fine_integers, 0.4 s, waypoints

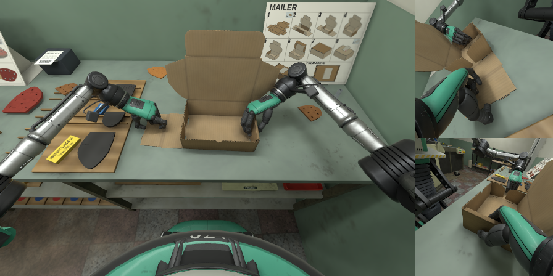R 440 -162 28, -45 9 -89, -8 99 13, 1, tips 19 43 123, 16 60 125, 3 59 124, -13 56 121, -29 56 109. L 477 205 0, 0 -8 -100, 5 100 -8, 33, tips 16 -13 108, 16 -78 108, 6 -43 75, -10 -40 66, -22 -39 60. Base. Head 0 50. Camera 117 3 479, 55 0 -83, 0 -100 0
43978,-16155,2801,1445,-26708,-1555,149,1949,4280,12266,1629,5995,12522,329,5862,12419,-1251,5645,12053,-2851,5593,10932,47708,20523,41,801,31381,-1212,3297,1563,-1291,10808,1595,-7837,10806,633,-4338,7464,-1008,-4006,6604,-2157,-3920,5980,0,0,0,0,8775

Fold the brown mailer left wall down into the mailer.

43841,-16464,1094,1059,-26051,-1487,0,2049,7619,10281,1982,3744,11578,406,5055,12065,-1206,5363,11973,-2755,5608,10935,47861,19777,679,838,31445,-1351,1825,1601,-1862,10558,1579,-7851,10876,634,-4339,7475,-1017,-3949,6608,-2054,-3922,5987,0,-3,1,-11,8774
